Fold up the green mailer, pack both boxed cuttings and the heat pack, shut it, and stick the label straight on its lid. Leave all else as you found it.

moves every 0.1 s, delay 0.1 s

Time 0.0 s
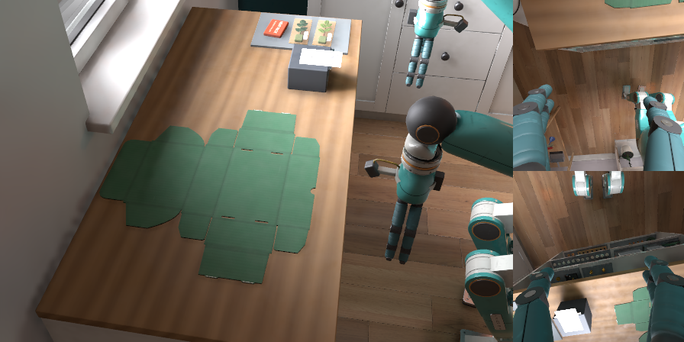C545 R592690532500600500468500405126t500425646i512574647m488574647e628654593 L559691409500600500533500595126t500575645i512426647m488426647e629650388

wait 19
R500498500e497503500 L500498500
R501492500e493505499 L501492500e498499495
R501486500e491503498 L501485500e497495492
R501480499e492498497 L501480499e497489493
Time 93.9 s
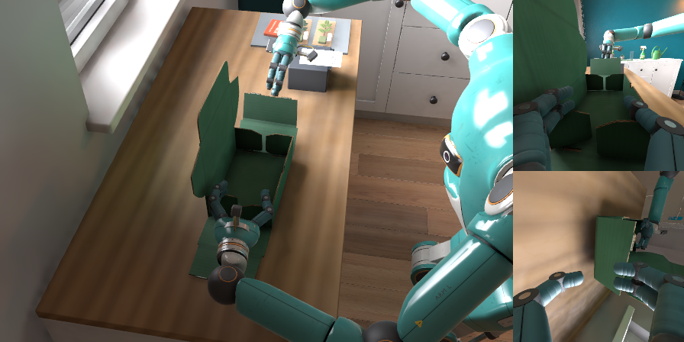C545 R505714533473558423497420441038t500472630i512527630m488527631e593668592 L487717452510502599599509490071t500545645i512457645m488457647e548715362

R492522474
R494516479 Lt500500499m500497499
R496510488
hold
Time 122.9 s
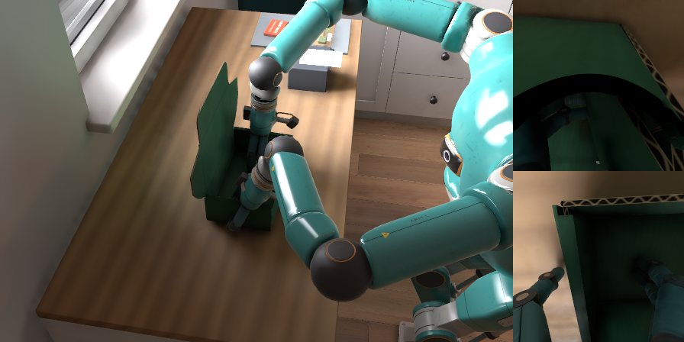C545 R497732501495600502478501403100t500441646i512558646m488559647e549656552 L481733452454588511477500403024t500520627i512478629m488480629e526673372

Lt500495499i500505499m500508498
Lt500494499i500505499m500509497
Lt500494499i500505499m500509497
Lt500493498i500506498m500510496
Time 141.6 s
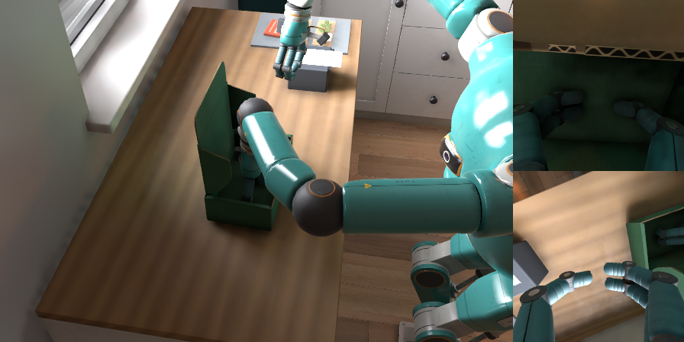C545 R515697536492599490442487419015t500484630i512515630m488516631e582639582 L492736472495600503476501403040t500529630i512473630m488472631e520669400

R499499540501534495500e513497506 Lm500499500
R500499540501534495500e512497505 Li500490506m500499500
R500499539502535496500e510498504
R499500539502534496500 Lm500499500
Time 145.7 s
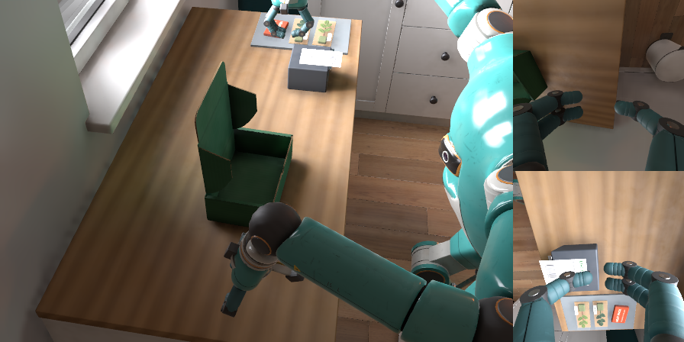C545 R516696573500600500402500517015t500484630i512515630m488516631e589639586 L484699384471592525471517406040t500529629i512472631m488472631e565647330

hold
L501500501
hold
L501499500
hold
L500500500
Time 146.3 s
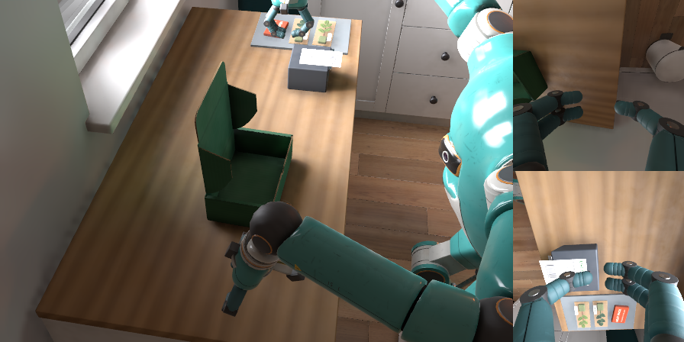C545 R516696573500600500402500517015t500484630i512515630m488516631e589639586 L484699385471592525471517406040t500529629i512472631m488472631e566647330

hold
Rt500496505i500505505m500504504
Rt500481514i500521515m500520514
Rt500462517i500542517m500541517
Rt500449510i500549510m500549510
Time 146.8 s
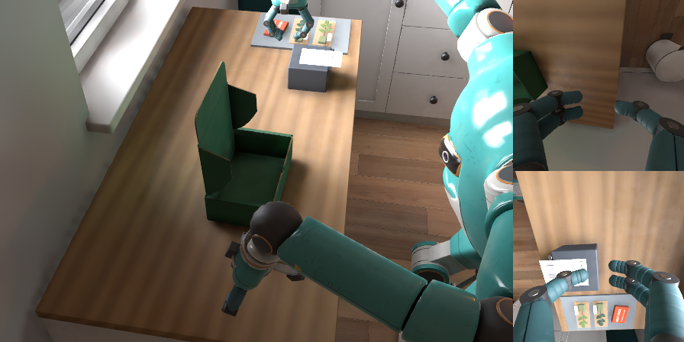C545 R516696573500600500402500517038t500472640i512528641m488528641e589639586 L484699385471592525471517406040t500529629i512472631m488472631e565647330

Rt500461502i500534502m500534502
Rt500478497i500520498m500520498
Rt500492498i500509498m500509498
Rm500505499
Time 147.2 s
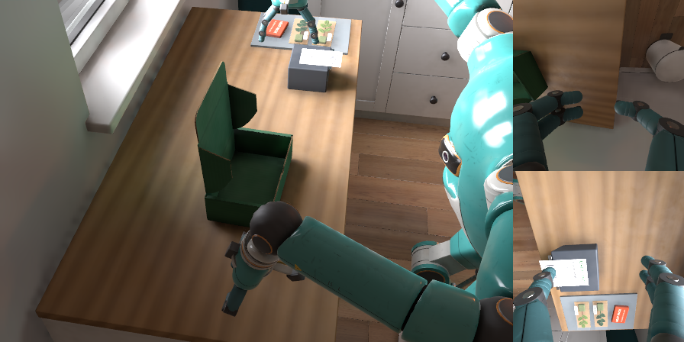C545 R516696573500600500402500517126t500426646i512571647m488571647e589639586 L484699385471592525471517406040t500529629i512472631m488472631e565647330

hold
Lt500501502i500499502m500498502
Lt500509509i500490509m500490509
Lt500523516i500474516m500473516
Lt500537514i500462513m500462513
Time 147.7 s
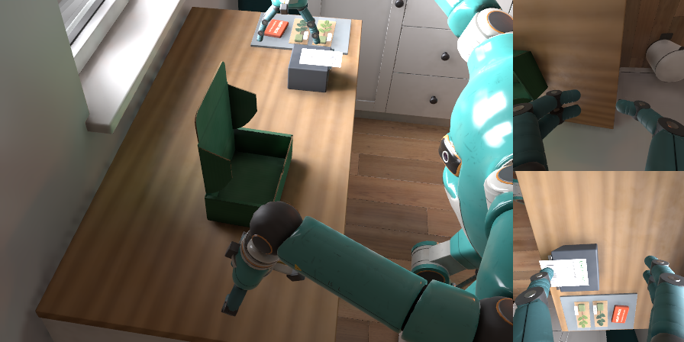C545 R516696573500600500402500517126t500425645i512574646m488574646e589639586 L484699385471592525471517406053t500535635i512465637m488465637e565647330

Lt500534507i500467506m500467506
Lt500522500
Lt500510498i500492499m500492499
hold
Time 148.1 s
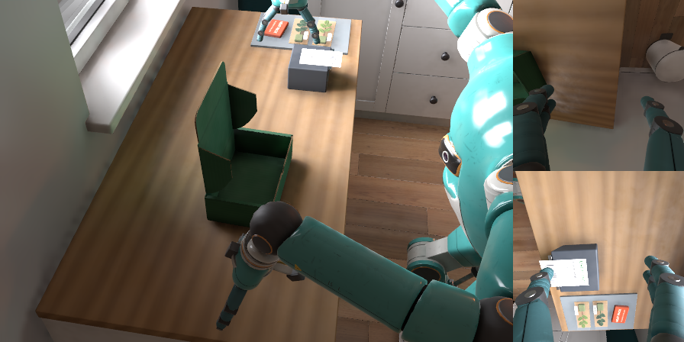C545 R516696573500600500402500517126t500425645i512574646m488574646e589639586 L484699385471592525471517406126t500573646i512428647m488428647e565647330

Lt500501500
B500498500
B502493500
B505486500
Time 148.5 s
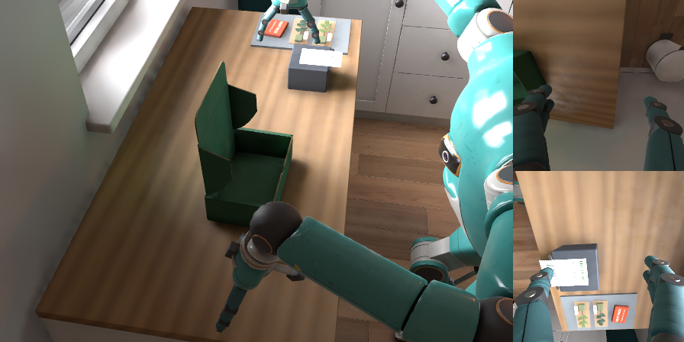C545 R516696574500600500402500517126t500425645i512574646m488574646e589639586 L484699385471592525471517406126t500575646i512426646m488426646e566647331

B508479500
B510473500
B511469499
B512468499
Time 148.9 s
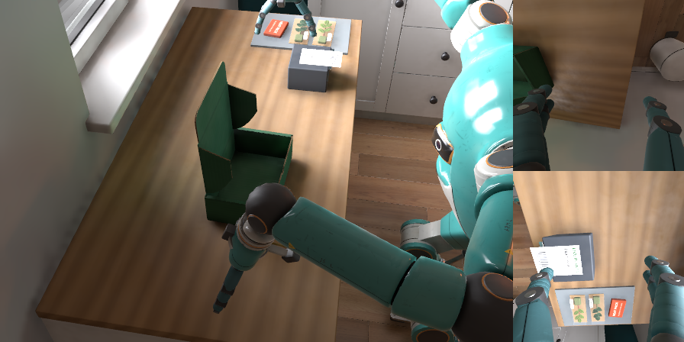C545 R514696586500600500402500517126t500425645i512574646m488574646e587639599 L482699397471592525471517406126t500575646i512426646m488426646e563647343

B511469500
B510473500
B508478500
B506485500
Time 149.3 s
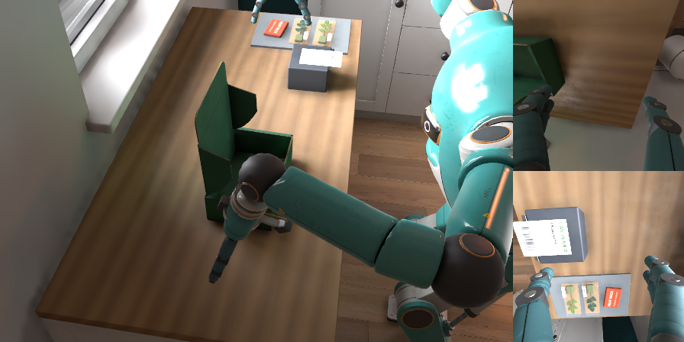C545 R512696598500600499402500518126t500425645i512574646m488574646e585639609 L480699409472593525471516406126t500575646i512426646m488426646e561647353

B503492500
hold
hold
hold
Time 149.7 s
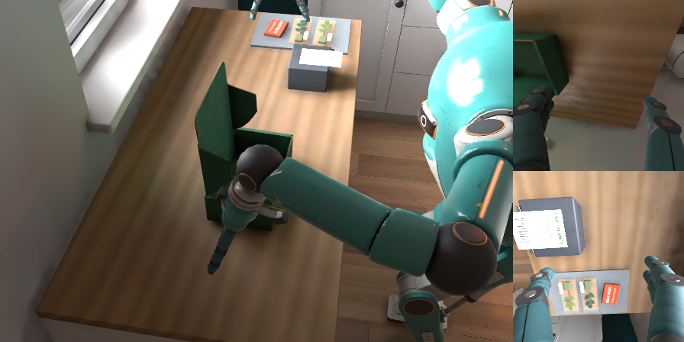C545 R511696601500600500402500518126t500425645i512574646m488574646e585639614 L479699412471593525471517406126t500575646i512426646m488426646e560647358

hold
hold
hold
hold
R507500508t500505500i500495500m500494500 Lt500495500i500506500m500505500
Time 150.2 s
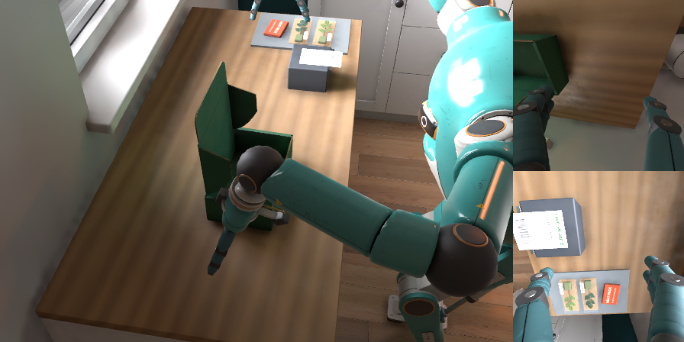C545 R511696601500600500402500518126t500425645i512574646m488574646e585639614 L479699412471592525471517406126t500575646i512426646m488426646e560647358

R515500517500501500500t500512500i500488500m500488500 Lt500488500i500513500m500512500
R524500526500502500500t500512500i500488500m500488500 Lt500489500i500512500m500512500
R529501531500502500500t500510500i500489500m500489500 Lt500491500i500511500m500511500
R532504534500502500500t500507500i500489500m500489500 Lt500493500i500512500m500511500
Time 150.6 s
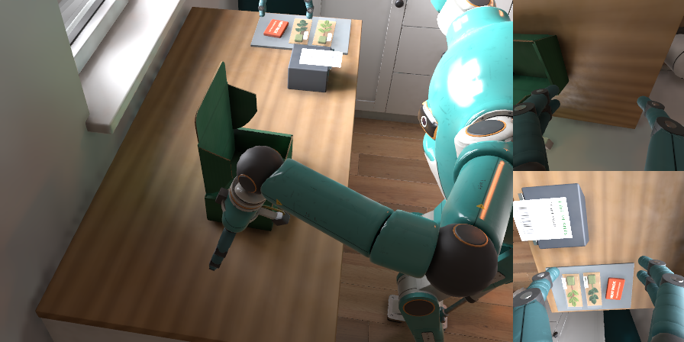C545 R517696607500600500402500519111t500435646i512563647m488563647e591640616 L479699412471592525471517406111t500565646i512438647m488437647e560647358

R531507534t500505500i500489500m500488500 Lt500494500i500512500m500511500
R530513533501501500500t500505500i500496500m500496500 Lt500494499i500511500m500511500
R529518531t500507500i500496500m500495500 Lt500493499i500512500m500511500
R528523530t500508500i500497500 Lt500493500i500512500m500512500
